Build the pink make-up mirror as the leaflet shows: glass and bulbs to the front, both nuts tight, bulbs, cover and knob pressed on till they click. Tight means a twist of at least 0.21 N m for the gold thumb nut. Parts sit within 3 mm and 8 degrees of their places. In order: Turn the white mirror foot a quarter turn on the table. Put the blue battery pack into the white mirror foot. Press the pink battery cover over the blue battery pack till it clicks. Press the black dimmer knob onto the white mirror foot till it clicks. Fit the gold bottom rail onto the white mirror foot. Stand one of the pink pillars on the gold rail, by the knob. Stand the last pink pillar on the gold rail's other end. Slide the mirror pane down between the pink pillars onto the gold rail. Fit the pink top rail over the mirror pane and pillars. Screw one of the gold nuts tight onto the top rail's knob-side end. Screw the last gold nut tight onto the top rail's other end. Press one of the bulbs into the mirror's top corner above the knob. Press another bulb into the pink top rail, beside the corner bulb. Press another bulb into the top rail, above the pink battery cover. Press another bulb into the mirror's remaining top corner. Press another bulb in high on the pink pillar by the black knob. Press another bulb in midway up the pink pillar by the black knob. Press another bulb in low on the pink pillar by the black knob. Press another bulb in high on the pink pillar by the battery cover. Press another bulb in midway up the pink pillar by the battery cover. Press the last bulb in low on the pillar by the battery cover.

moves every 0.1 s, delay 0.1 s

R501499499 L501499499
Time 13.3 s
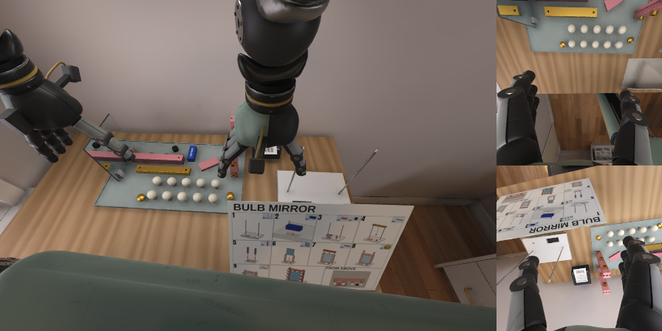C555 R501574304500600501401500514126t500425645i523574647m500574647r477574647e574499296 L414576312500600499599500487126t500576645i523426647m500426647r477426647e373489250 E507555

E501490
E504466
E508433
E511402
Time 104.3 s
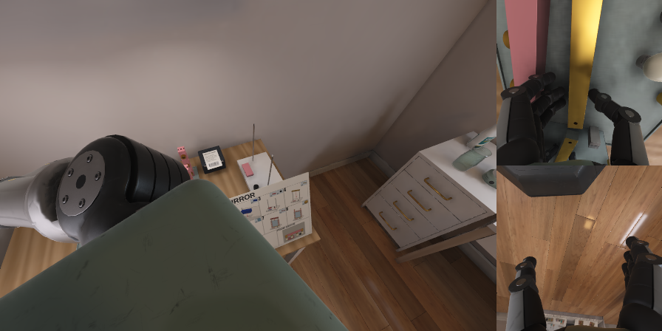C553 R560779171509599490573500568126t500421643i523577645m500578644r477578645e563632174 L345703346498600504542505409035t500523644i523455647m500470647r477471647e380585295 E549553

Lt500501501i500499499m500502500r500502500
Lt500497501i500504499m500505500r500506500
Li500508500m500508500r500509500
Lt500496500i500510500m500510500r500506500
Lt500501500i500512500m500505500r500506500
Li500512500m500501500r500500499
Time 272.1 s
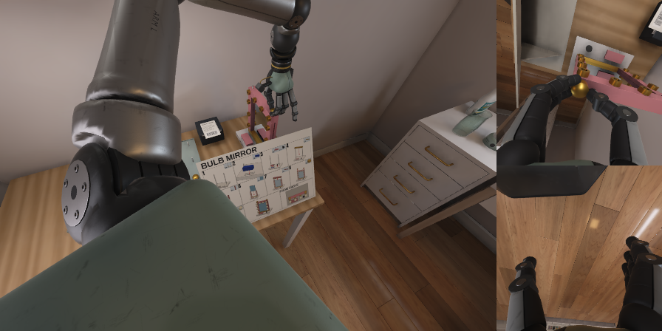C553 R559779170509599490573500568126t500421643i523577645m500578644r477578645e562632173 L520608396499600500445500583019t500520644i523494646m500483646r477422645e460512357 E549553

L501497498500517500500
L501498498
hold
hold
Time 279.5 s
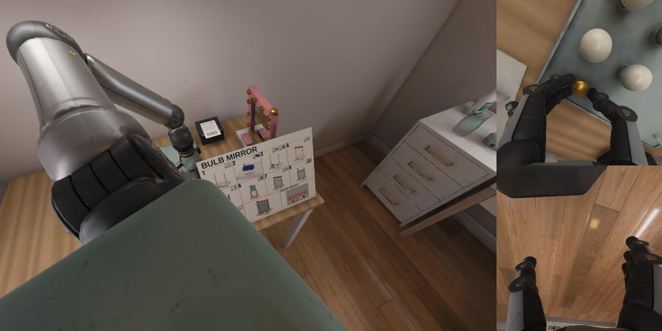C553 R559779170509599490573500568126t500421643i523577645m500578644r477578645e563631173 L438674369503600496423505564023t500522645i523485647m500481647r477401632e403539346 E549553

Li500505500
Lt500499500i500501500m500499501
Lt500494498i500503498m500503499r500498498
Lt500491497i500505497m500505498r500501501
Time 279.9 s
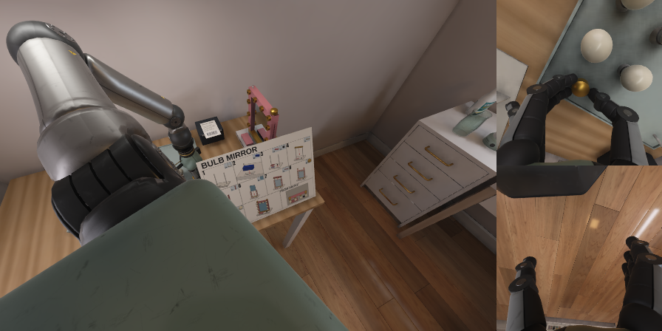C553 R559779171509599490573500568126t500421643i523577645m500578644r477578645e563631173 L438674369503600496423505564024t500522645i523488647m500481646r477401632e403539346 E549553

Lr500505504
L500498499t500492498i500506498m500506499r500506505
L500489499t500490497i500508497m500507498r500506505
L500477499501500499500m500508498r500505504
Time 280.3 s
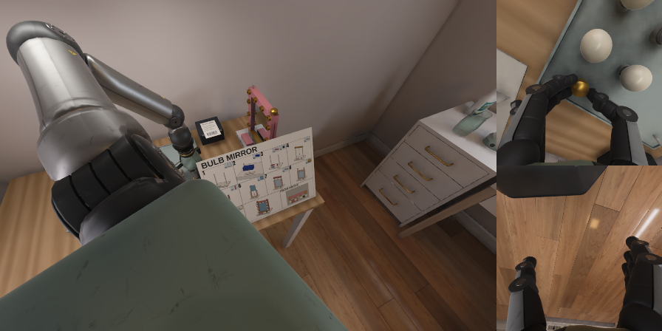C553 R559779170509599490573500568126t500421643i523577645m500578644r477578645e563631173 L438674369503600496423505564020t500520644i523489646m500482646r477406636e403539346 E549553

L500472498t500489497i500509497
L500475498t500489496m500509497
L500484499r500501501
hold
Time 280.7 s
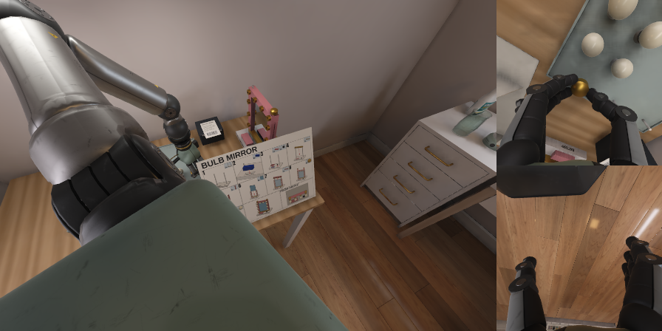C553 R559779171509599490573500568126t500421643i523577645m500578644r477578645e563631174 L438663369504600497423505564020t500519645i523489646m500482646r477410640e402529343 E549553

L500498499
L500499499500501500500
hold
hold
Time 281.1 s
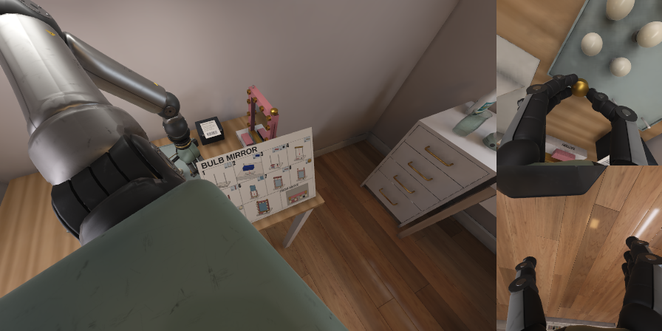C553 R559779170509599490573500568126t500421643i523577645m500578644r477578645e563631173 L438663369504600497424505565020t500519644i523489646m500482646r477412641e402529342 E549553

L500490501
L500480503
L501472501
L501470497
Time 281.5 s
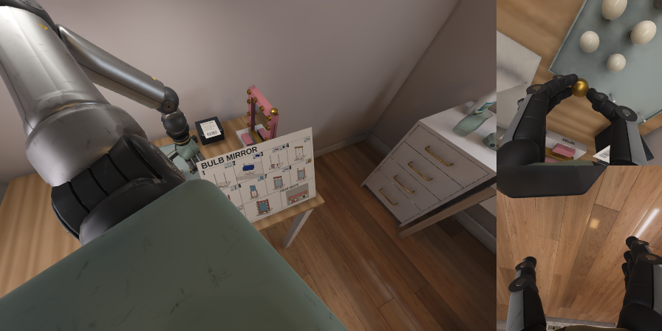C553 R559779170509599490573500568126t500421643i523577645m500578644r477578645e563631173 L438657370504600497424505565020t500519644i523489646m500482646r477412641e402526341 E549553

L499474496
L499481496
L500490497
hold
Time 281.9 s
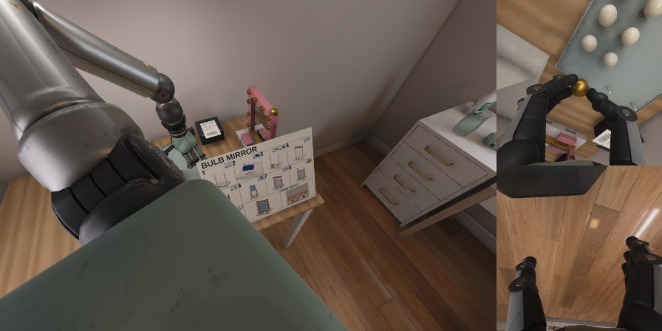C553 R559779171509599490573500568126t500421643i523577645m500578644r477578645e563631173 L438648369504600497424505565020t500519644i523489646m500482646r477412641e402518337 E549553

hold
L500499499
R500495499e500495500 L500494499e499496500
R500487499e500486500 L500485499e499487500
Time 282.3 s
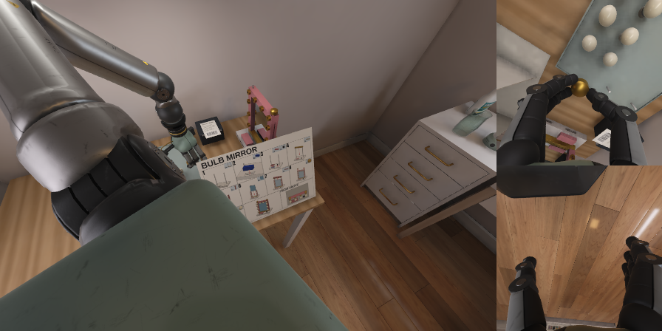C553 R559779170509599490573500568126t500421643i523577645m500578644r477578645e563632173 L438648369504600497424505565020t500519644i523489646m500482646r477412641e402517337 E549553

R500480499e501480499 L500479498e500481500
R500479500e501479500 L500478498e500479500
R500482500e497482502 L500481499e500482501
R500490499e496489502 L500489499e500489501
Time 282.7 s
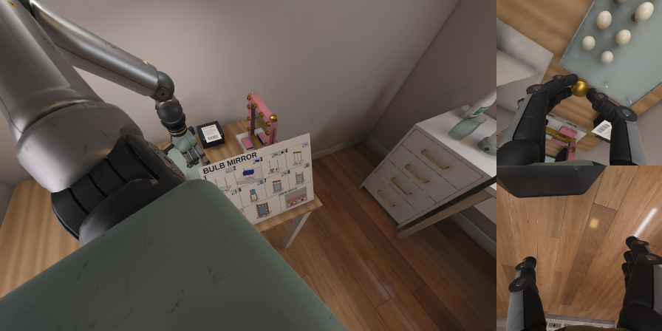C553 R560778171509599490573500568126t500421643i523577645m500578644r477578645e564632173 L438647369504600497424505565020t500519644i523489646m500482646r477412641e402518336 E549553

hold
hold
hold
hold
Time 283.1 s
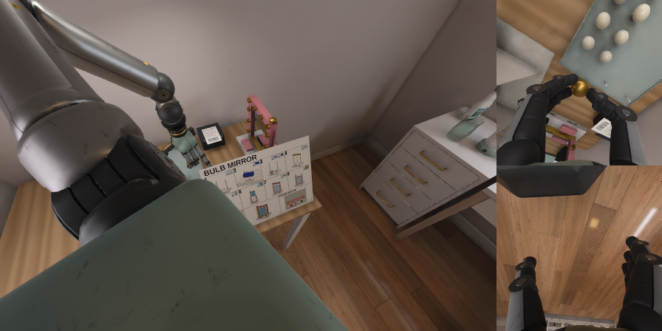C553 R559779170509599490573500568126t500421643i523577645m500578644r477578645e563632173 L438648369504600497424505565020t500519644i523489646m500482646r477412641e402518337 E549553

hold
B504500506
B515500519
B529500537
B541501551
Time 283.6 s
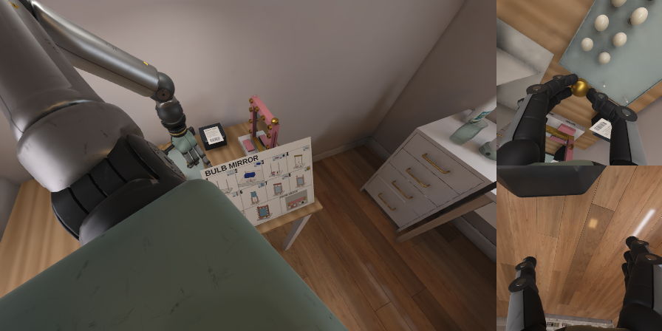C553 R560779171509599491573500568126t500421643i523577645m500578644r477578645e564632175 L439648370504600497424505565020t500519644i523489646m500482646r477412641e403518338 E549553

B549501559
B550501561
B545501556
B536501546
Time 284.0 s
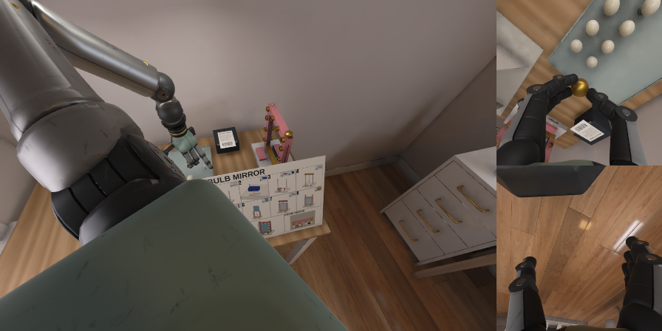C553 R559779170509599490573500568126t500421643i523577645m500578644r477578645e562631173 L438648369504600497424505565020t500519644i523489646m500482646r477412641e401517336 E549553

B523501530
hold
hold
hold
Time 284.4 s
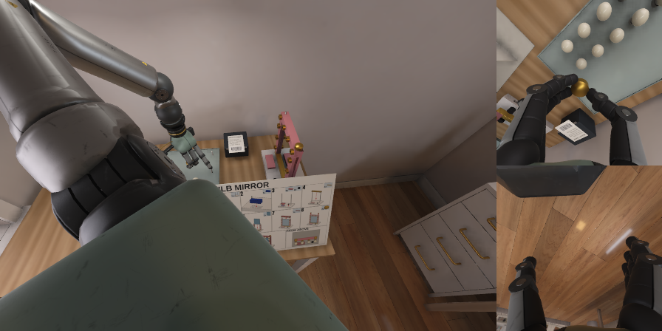C553 R558779169509599490573501568126t500421643i523577645m500578644r477578645e562631172 L438648368504600497424505565020t500519644i523489646m500482646r477412641e400517335 E549553

hold
hold
hold
hold
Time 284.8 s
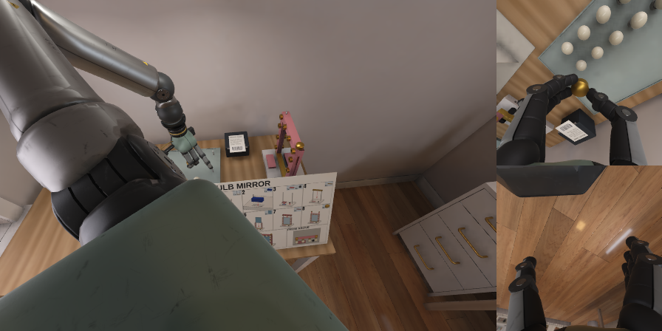C553 R560779171509599490573500568126t500421643i523577645m500578644r477578645e563632174 L438648369504600497424505565020t500519644i523489646m500482646r477412641e402517337 E549553

hold
hold
L507500509500497500500
L515501521500493500500
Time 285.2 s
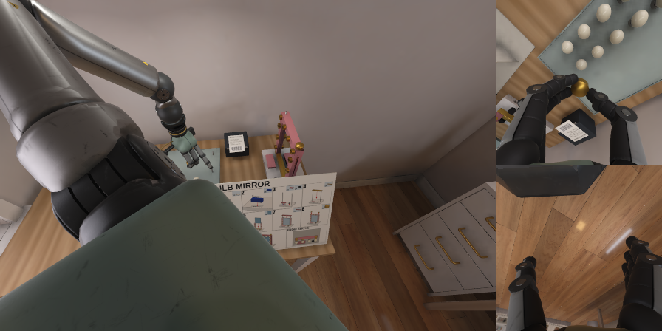C553 R560779170509599490573500568126t500421643i523577645m500578644r477578645e563631173 L438648369504600497424505565020t500519644i523489646m500482646r477412641e402517337 E549553

L523501533500488500500
L530500543500484500500
L536496548500481500500
L536493545501480500500m500510497
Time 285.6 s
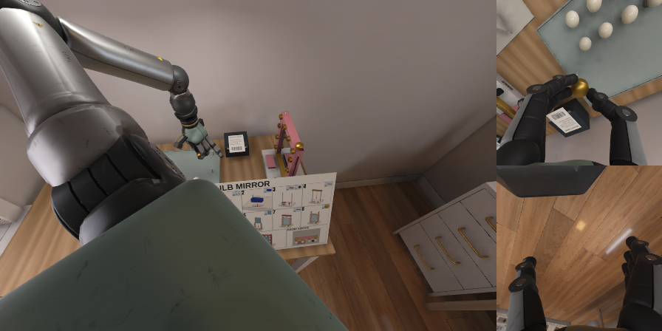C553 R559779170509599490573500568126t500421643i523577645m500578644r477578645e563631173 L450648386505600497412505548020t500519644i523489646m500482646r477412641e405536346 E549553

L525492530501485500500t500487495i500510495m500511496
L514493514500491501500t500486495i500512495m500512496
L509493508501494501500t500487495i500510496m500511496
L508495507501494500500t500490496i500508497m500509497
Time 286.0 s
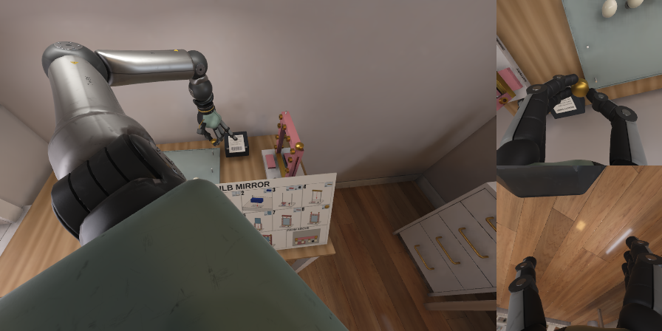C553 R559779170509599490573500568126t500421643i523577645m500578644r477578645e563631173 L460646397505600498405505530019t500519644i523489646m500482646r477412641e407550350 E549553

L509495508500494500500
L509495508500494500500e509517505
L510495508500494500500e510508506
L510494507500494500500e511503507
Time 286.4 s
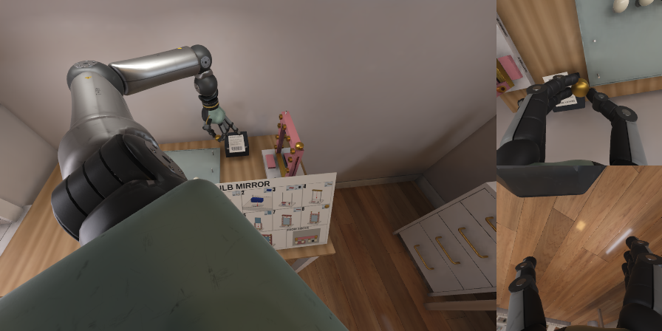C553 R559779170509599490573500568126t500421643i523577645m500578644r477578645e563631173 L464644401505600499402505522019t500520644i523489646m500482646r477412641e411558352 E549553

L510494508501494500500e511499508
L509493508501494500500e510496507
L511491507500493500500e512493509
L512490506500492500500e512493508
